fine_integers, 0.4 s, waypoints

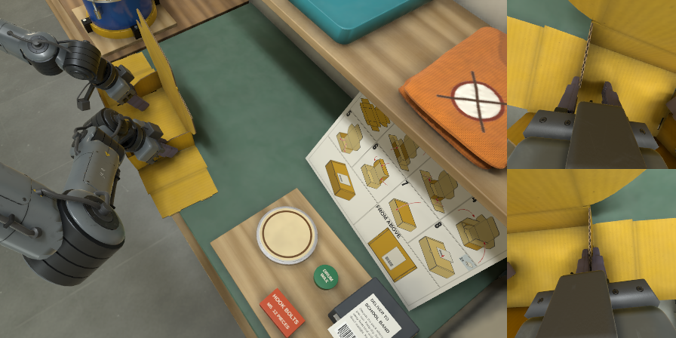R 381 -93 824, 53 0 -85, -2 -100 -2, 7. L 386 95 835, 40 2 -92, 2 -100 -1, 45. Base. Camera 264 -652 1638, 28 41 -87, 83 -56 -1
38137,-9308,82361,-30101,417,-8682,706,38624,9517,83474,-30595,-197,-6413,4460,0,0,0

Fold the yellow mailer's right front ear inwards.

37016,-9216,80874,-30197,10,-8719,0,42079,6206,84653,-30226,-23,-8360,4375,14,-4,0
